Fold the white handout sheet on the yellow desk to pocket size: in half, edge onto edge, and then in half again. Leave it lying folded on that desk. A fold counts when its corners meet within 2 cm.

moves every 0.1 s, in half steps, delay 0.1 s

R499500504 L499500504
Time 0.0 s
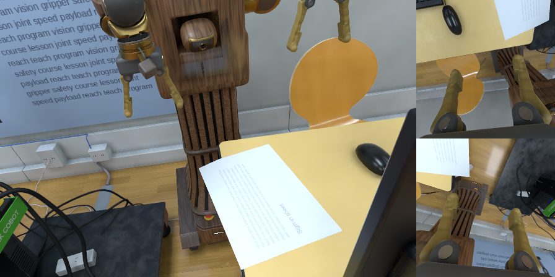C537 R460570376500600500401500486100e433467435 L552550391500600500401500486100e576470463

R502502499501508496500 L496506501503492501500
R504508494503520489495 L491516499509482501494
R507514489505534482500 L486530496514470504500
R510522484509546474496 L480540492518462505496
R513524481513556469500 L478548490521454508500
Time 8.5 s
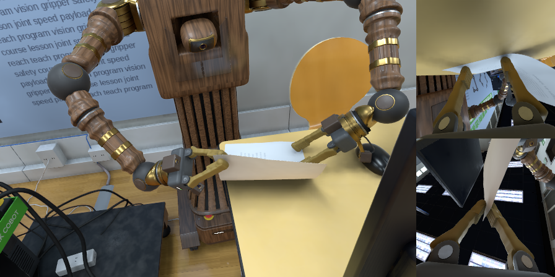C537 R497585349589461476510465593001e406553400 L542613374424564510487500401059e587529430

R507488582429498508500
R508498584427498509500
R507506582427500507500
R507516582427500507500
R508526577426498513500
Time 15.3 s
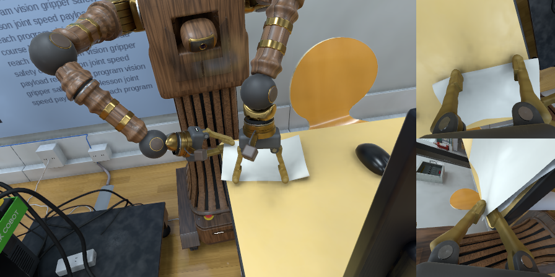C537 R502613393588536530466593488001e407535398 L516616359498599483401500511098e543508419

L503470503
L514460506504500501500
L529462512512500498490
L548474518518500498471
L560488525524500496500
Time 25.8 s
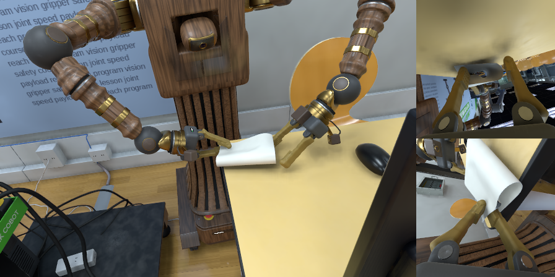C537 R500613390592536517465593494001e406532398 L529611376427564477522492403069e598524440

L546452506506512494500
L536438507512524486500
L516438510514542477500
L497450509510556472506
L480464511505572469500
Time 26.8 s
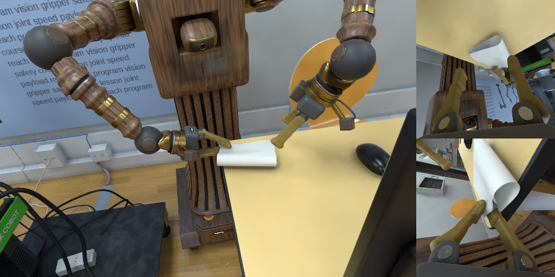C537 R500613390592536517465593494001e406532398 L531595378456586525449499414085e574505428

L452504501462588468500
L449508498455588472505e412484482
L446510496451584478500e428482492
L448512496453578484503e442486496
L455512496457564491500
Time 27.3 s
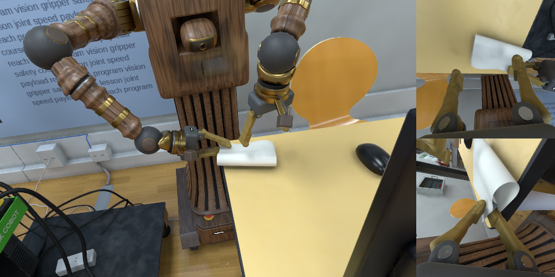C537 R500613390592535517465593494001e406532398 L519597377496599511404499473099e551494426

L463514495463548495500
L474522491470532499500
L482530489477520501500
L488538483484510501500
L492542482487506500500
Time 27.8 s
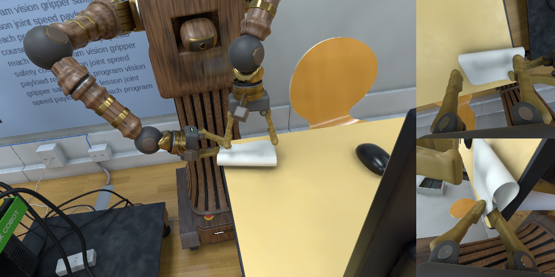C537 R500613390592536517465593494001e406532398 L512602374499599487400500505100e542492427

L494540481
L494534483
L495528485498500501500
L496528489
L498528492
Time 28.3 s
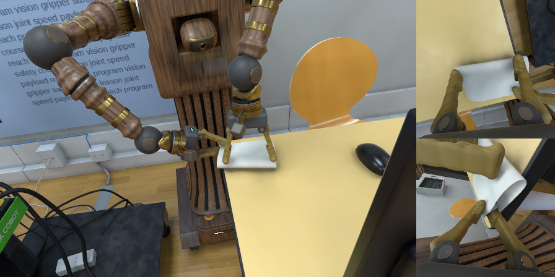C537 R500613390592536517465593494001e406532398 L511610370499599483400500507100e539497423

L499528496
L498522501
L499512503
hold
hold
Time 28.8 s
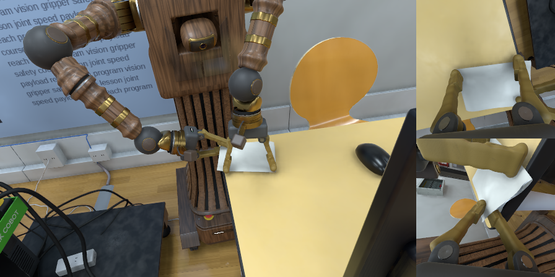C537 R500613390592536517465593494001e406532398 L511615368499599483400500507100e538502421

R500494506500500500514
R500488506
R495488504499500498500
R490492503500500494500
R479490500503500489500
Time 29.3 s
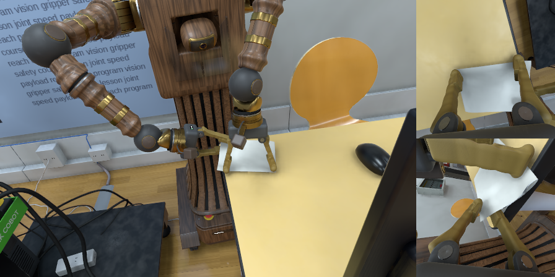C537 R500611390592535517465594494015e405531398 L511615368499598483400500507100e538502421

R468486498503500484500
R451486493503500484500
R440486490503500484510 L501502504
R449484493 L509502501
R464482499501500496522 L517502501
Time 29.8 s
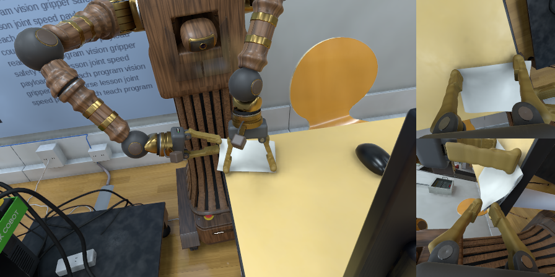C537 R491609388595525517476597495019e398532400 L511615368499599483400500507100e538502421

R475476500 L529502499
R475472500500500500522 L535502499
R470468499e499476503 L534502500
R466466500500500500525e499478503 L530500501
R466464498e497480503 L520486502
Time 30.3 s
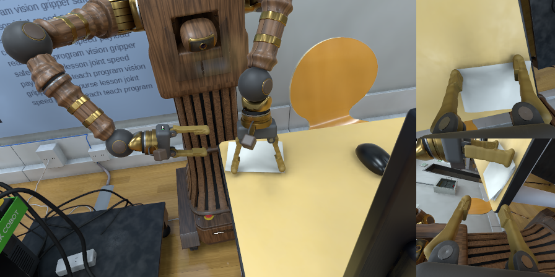C537 R484603388596523518477597496058e393528402 L517615367499599483400500506100e542502421

R466464498499500498523e492478507 L509472503
R468466500 L492468502508506499500
R469470502500500500514 L480474504518512498500
R475472500 L478490509527516498500
R479478500 L480506515527516498500
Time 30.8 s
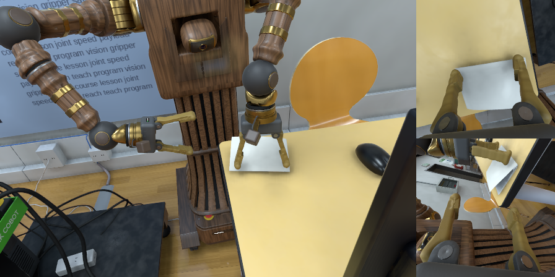C537 R476595387596523517478597496100e387519406 L517611367499599490401500511100e547503421

R486486502 L486522515518510498500
L493530511
L498528507
L499518504
L499508504
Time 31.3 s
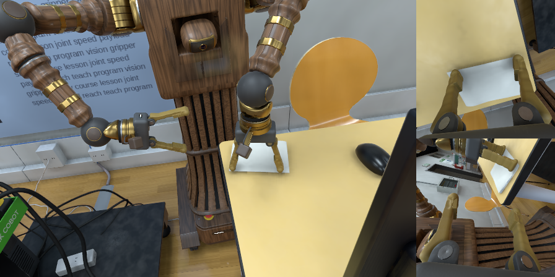C537 R474593387596523517478597496100e386518407 L515615368500600501401499517100e547509419

L499502504
L499488504e508526491
L500472506e511514496
L505458515e515498501
L511452528e520484508
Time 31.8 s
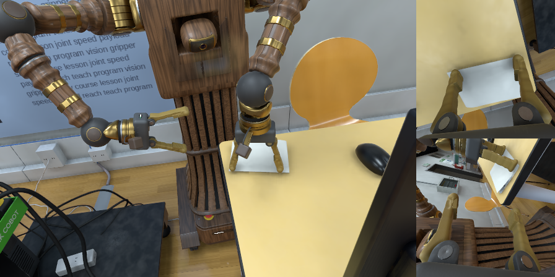C537 R474593387596523518478597496100e386518407 L515614368500600500401500517100e547508419

L517462547e523478512
L525480564e525478513
L528494573e525484513
L526500569
L518510551
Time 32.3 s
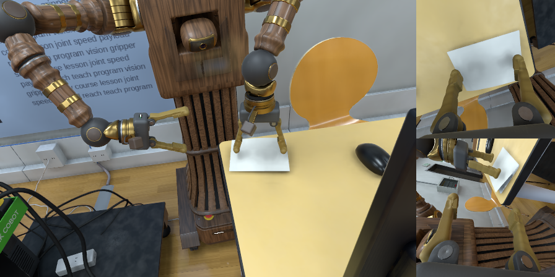C537 R474593387596523518478597496100e386518407 L519608379500600500401500517100e552498424

L510520530
L503532516
L501538510
L500534506
L499524504
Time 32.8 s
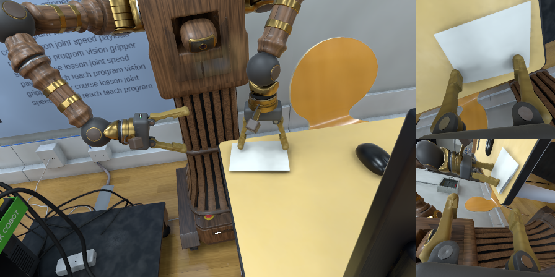C537 R474593387596523518478597496100e386518407 L522613385500600500401500516100e552497425

L499512503
hold
hold
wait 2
L499490504
L499476504
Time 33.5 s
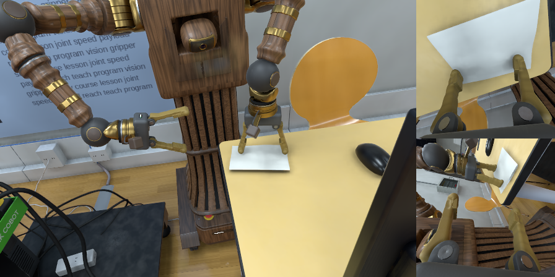C537 R474593387596523518478597496100e386518407 L522616385500600500401500517100e551499424

L502448499
L505424496
L508400493e541476523
L512390492e542474526
L512400492e536482520
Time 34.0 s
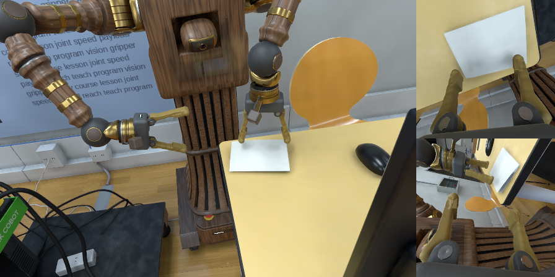C537 R474593387596523518478597496100e386518407 L523604384500600500401500516100e554492428

L509422495e523494512
L504454499
hold
L501494502
hold
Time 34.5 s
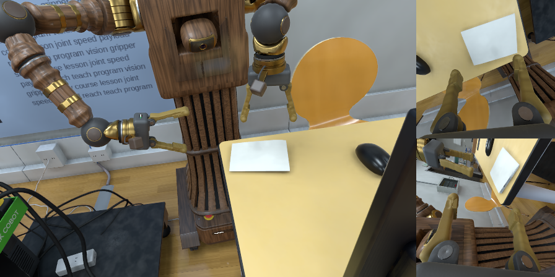C537 R474593387596523518478597496100e386518407 L525588383500600500401500517100e560485435

hold
L495516491
L489536480
L483562466
L480578456
